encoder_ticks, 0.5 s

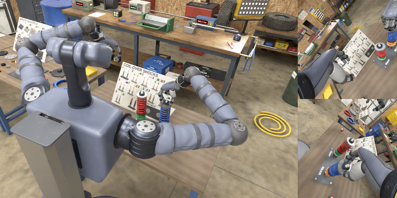R joints 83 60 -70 111 108 -71 -27, 467 -180 1037, 0 -1 -100, 23 97 -1, 25, tips 13 27 124, 24 67 125, 6 67 125, -10 40 64, -21 39 58. L joints 115 52 -83 109 96 -77 31, 499 160 1182, 0 0 -100, -86 50 0, 46, tips 15 -16 124, 24 -77 125, 6 -77 125, -10 -40 66, -22 -39 59. Torso joints 670. Base. Camera -372 -400 1687, 75 29 -60, 39 -92 5
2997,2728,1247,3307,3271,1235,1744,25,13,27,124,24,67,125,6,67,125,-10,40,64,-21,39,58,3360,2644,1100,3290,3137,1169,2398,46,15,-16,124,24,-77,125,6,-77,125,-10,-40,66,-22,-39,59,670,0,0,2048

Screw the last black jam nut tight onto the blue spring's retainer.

3043,2744,1203,3512,2856,1185,2584,9,18,43,120,22,57,123,6,59,123,-10,40,60,-21,40,54,3360,2643,1100,3289,3137,1169,2397,45,15,-16,124,24,-77,125,6,-77,125,-10,-40,66,-22,-40,59,670,0,0,2048
